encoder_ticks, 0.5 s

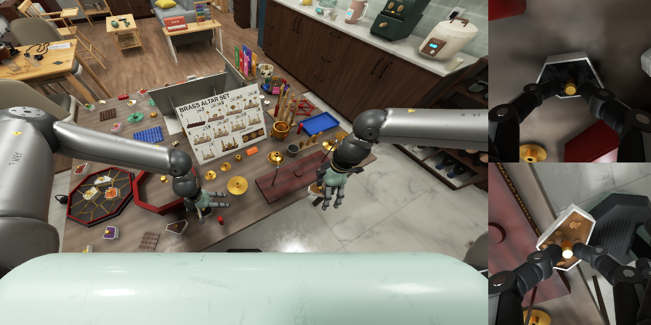R joints 107 59 -126 124 -68 -4 -37, 402 -304 141, -3 -1 -100, -99 -16 3, 8, tips 0 -16 144, 23 77 145, 0 10 147, -23 77 145. L joints 86 38 -122 125 -61 -23 100, 350 171 46, 2 -2 -100, -31 95 -2, 18, tips 0 19 145, 23 -103 129, 0 -17 146, -23 -103 129. Torso joints 789. Base. Head 0 56. Camera 126 -1 724, 56 0 -83, 0 -100 0
3264,2716,610,3459,1272,2006,1622,8,0,-16,144,23,77,145,0,10,147,-23,77,145,3022,2482,659,3467,1355,1788,3180,18,0,19,145,23,-103,129,0,-17,146,-23,-103,129,789,0,0,2048,2047,2682

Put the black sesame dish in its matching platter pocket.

3264,2716,611,3459,1272,2006,1622,0,0,-6,140,23,77,145,0,-6,139,-23,77,145,3023,2482,660,3469,1353,1789,3183,0,0,17,145,23,-103,129,0,-13,147,-23,-103,129,789,0,0,2048,2048,2680
